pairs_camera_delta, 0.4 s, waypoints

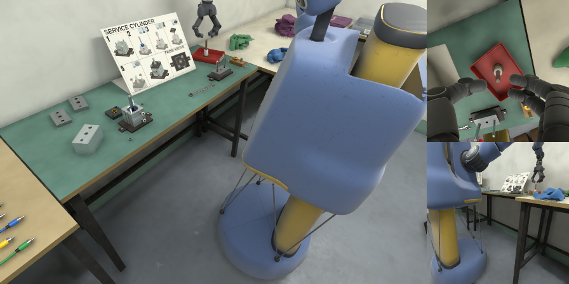R -42 -621 1358, -5 72 69, 87 -31 38, 39, tips 0 -31 158, 15 30 160, -15 31 160. Base. Camera 1420, 4 -72 -69

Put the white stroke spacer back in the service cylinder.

position x=-4 y=+61 z=+54 grip=+1 index index_x=+0 index_y=+0 index_z=+0 middle middle_x=+0 middle_y=+0 middle_z=+0
